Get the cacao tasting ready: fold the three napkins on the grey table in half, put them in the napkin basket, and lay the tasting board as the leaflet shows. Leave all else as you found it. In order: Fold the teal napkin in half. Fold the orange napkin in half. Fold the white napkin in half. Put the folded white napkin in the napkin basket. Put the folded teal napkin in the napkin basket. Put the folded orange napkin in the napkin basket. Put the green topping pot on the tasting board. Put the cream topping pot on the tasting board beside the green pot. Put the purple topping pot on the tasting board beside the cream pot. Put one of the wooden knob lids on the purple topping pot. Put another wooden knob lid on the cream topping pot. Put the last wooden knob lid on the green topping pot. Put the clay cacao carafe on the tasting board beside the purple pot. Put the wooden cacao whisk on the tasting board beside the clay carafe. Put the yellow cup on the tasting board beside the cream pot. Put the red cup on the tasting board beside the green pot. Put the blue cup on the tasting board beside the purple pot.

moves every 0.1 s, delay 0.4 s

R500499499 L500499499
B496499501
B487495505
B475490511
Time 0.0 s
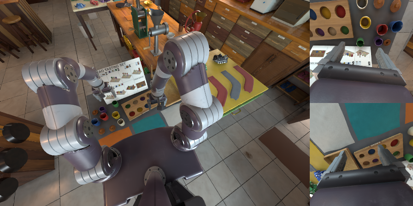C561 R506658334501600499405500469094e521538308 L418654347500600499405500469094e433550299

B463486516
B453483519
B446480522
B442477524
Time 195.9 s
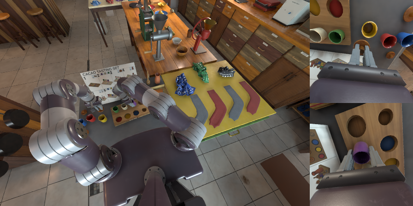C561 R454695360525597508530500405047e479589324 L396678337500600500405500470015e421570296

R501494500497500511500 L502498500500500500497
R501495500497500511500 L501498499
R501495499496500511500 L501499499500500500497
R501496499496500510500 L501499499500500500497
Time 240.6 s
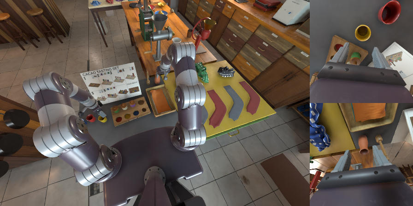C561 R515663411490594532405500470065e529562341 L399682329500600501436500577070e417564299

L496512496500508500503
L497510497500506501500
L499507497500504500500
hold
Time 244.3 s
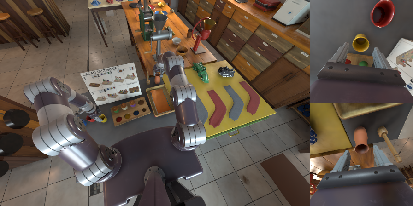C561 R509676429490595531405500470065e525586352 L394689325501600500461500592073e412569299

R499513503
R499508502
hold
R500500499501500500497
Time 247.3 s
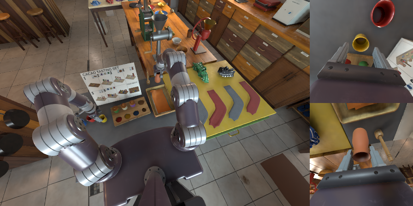C561 R507671418490594532405500470049e525574347 L394689325501600500461500592073e412569299

R492499472
R489498474
R485499476
R482499477
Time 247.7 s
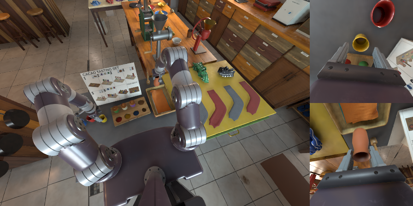C561 R505670408490594531405500470049e523567342 L394689325501600500461500592073e412569299

R481499478
R480499478
R480500478
R480500479
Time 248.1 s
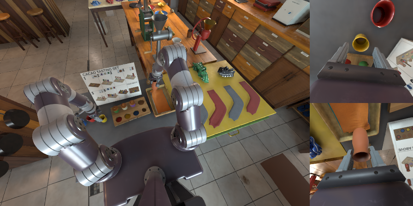C561 R499670398490595531405500470049e519562337 L394689325501600500461500592073e412569299

R481500478 L501499499
R481499478
R481500477
R480500478
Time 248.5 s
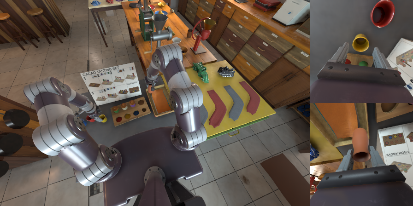C561 R491671389490595531405500470049e514560333 L394689325501600500461500592073e412569299

R480500478
R481501478
R482503478
R484504480
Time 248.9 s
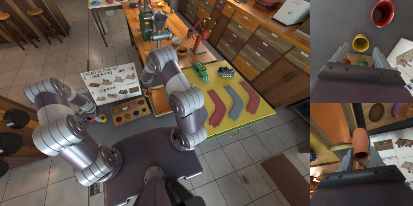C561 R482671380490595531405500470049e509559327 L394689325501600500461500592073e412569299

R486504483
R490504487
R494503491
R498501495
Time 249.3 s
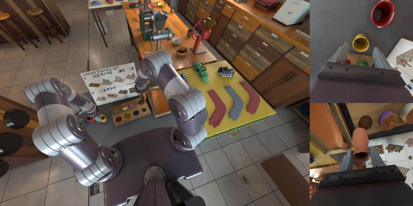C561 R474672372490595531405500470049e504560322 L394689325501600500461500592073e412569299

hold
hold
R501499499
hold
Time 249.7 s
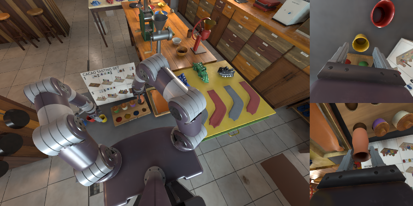C561 R471674368490595531405500470049e502562320 L394689325501600500461500592073e412569299

R501501499
R501503499
R501504499
R501505499
R501505499
R500504500
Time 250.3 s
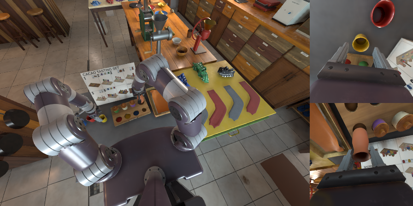C561 R471674368490595531405500470049e502563320 L394689325501600500461500592073e412569299

R500504499
R501504499
R501504499
R501504499499500500500
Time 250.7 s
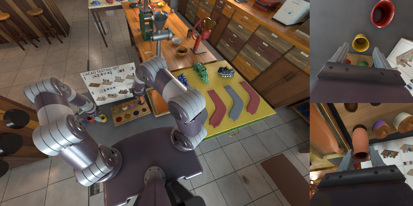C561 R471677368490595531405500470049e501565320 L394689325501600500461500592073e412569299

R501504499
R501499499500500500500
hold
hold
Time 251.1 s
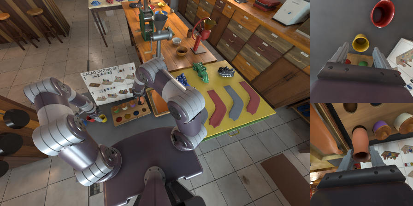C561 R471679368490595531405500470049e501566321 L394689325501600500461500592073e412569299

hold
hold
hold
hold
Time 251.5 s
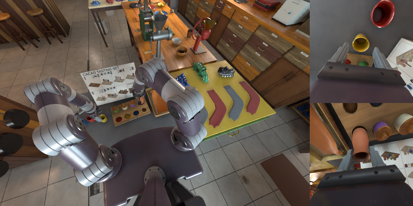C561 R470680368490595530405500470049e501566321 L394689325501600500461500592073e412569299

R502499498
R503499497
R503500497
R502501498
R501501499
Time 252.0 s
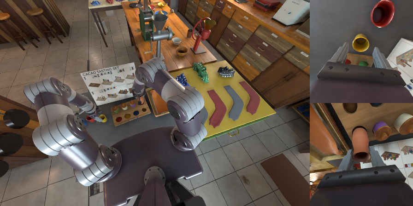C561 R471680368490595530405500470049e501566321 L394689325501600500461500592073e412569299

R501502499
R501502499
R501502499
R501502499
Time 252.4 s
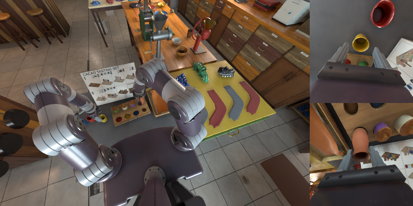C561 R471680367490595530405500470049e501567321 L394689325501600500461500592073e412569299

R501503499
R501502499
R501502499
R501502499
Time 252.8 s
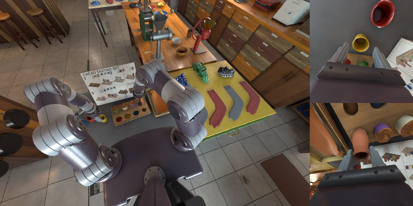C561 R471682367490595530405500470049e501568321 L394689325501600500461500592073e412569299

R501502499
R501499499
hold
hold
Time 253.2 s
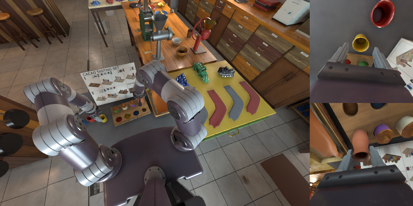C561 R471683367490595531405500470049e501569321 L394689325501600500461500592073e412569299

hold
hold
hold
R502499499500500500517
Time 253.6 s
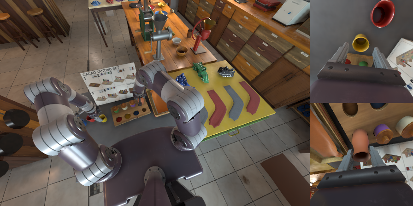C561 R471683367490595530405500470049e501569321 L394689325501600500461500592073e412569299

hold
hold
hold
hold
hold
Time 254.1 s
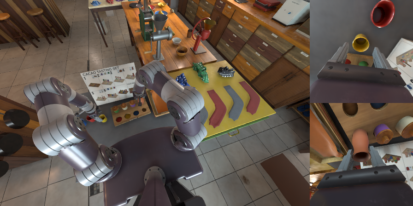C561 R471683367490595530405500470066e501569321 L394689325501600500461500592073e412569299

R501494499
R501487498500500501500
R501480497
R502476497500500500497
R503475500501500500497
R505476504
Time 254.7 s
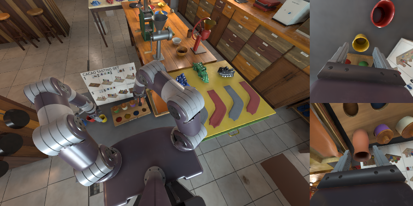C561 R471681367490595530405500470066e501567321 L394689325501600500461500592073e412569299

R508479509
R510482514499500500496
R511488518
R512493521500500500497
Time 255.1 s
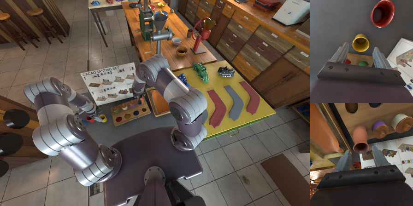C561 R472670368490594531405499470063e504559319 L394689325501600500461500592073e412569300

R512495523
R511495523
R511496523
R511496523501500500495
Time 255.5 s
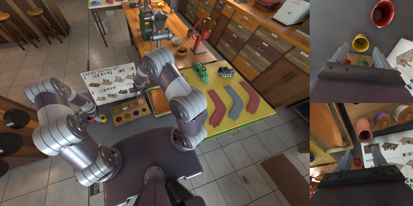C561 R476665375489595530405499470056e507555322 L394689325501600500461500592073e412569299

R511496523
R511495524
R511495523
R511496523500501500495
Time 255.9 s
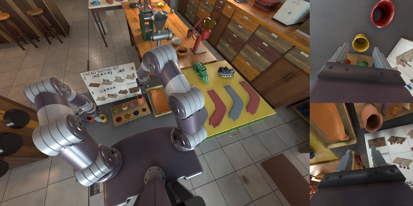C561 R479664384489595530405499470051e509557327 L394689325501600500461500592073e412569299

R511496523
R511495523501500500500
R510496523
R509497523
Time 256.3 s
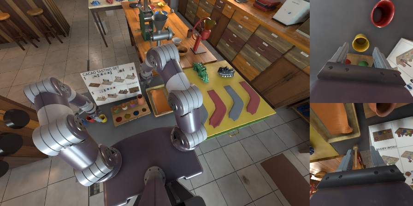C561 R483662394489595531405499470046e512560332 L394689325501600500461500592073e412569299

R504499523
R500500524501500500497
R497502524
R495503524
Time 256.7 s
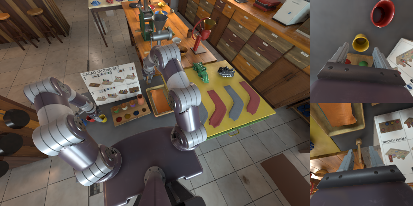C561 R487661404489595531405499470046e514564337 L394689325501600500461500592073e412569299

R495502522
R497501518
R498501513
R499500509
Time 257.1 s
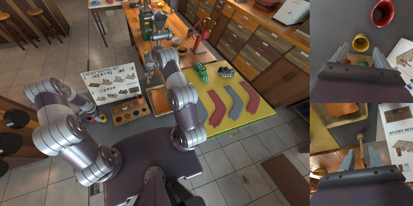C561 R487662415490595531405499470043e514572343 L394689325501600500461500592073e412569299

R500499505
hold
hold
hold
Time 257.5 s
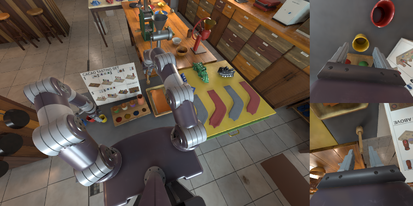C561 R485663423490595531405499470043e513579346 L394689325501600500461500592073e412569299

R500504500
R500510502500500500495
R500516504
R500518505500500499496
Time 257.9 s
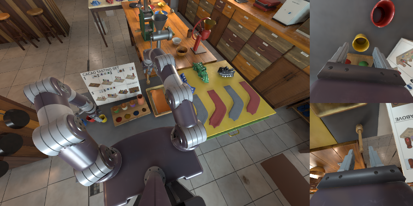C561 R485663423490594531405499470043e513579346 L394689325501600500461500592073e412569299

R500519505
R499519505500500500495
R499518505
R499515504
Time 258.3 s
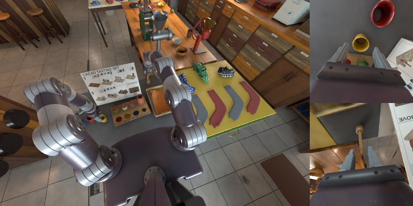C561 R485669425490595530405500470034e512586348 L394689325501600500461500592073e412569299

R500511503
R500507501
R500503500
hold
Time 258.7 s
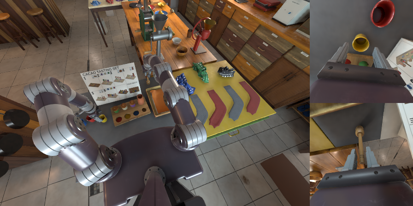C561 R484678428491595530405500470029e512596350 L394689325501600500461500592073e412569299

hold
hold
R501499499501500500495
hold
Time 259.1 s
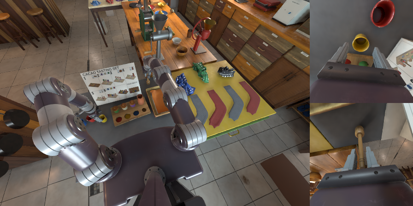C561 R484680428490595530405500470029e512599350 L394689325501600500461500592073e412569299

R501499498500500500495
hold
R501499499500500500495
hold
R501499498500500500495
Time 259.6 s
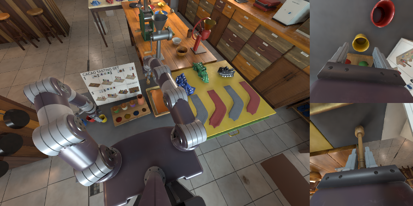C561 R484680428491595531405500470021e512598350 L394689325501600500461500592073e412569299

R501499498
R501499499500500500495
hold
hold
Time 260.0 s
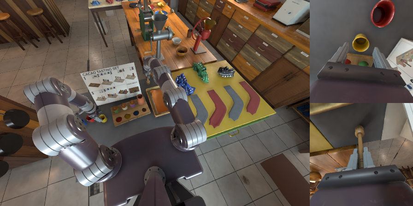C561 R484680428491595531405500470016e512599350 L394689325501600500461500592073e412569299

hold
R501492498
R501484497500501501500
R502477495
R503474491
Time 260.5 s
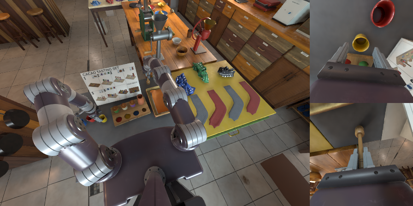C561 R484680429491595531405500470016e512599350 L394689325501600500461500592073e412569299

R505473486
R506476481
R507483477
R507490473
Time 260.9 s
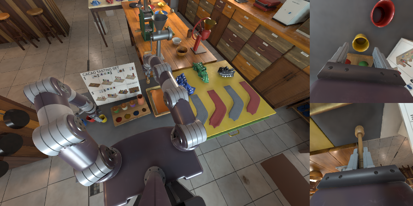C561 R484672427490595531404499471016e512590349 L394689325501600500461500592073e412569299

R507495471
R507498469
R507499469
R506499469
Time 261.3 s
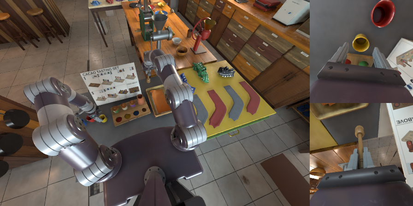C561 R486665420490594531404500471016e514575344 L394689325501600500461500592073e412569299

R506499469
R507500469
R507500469
R507499470
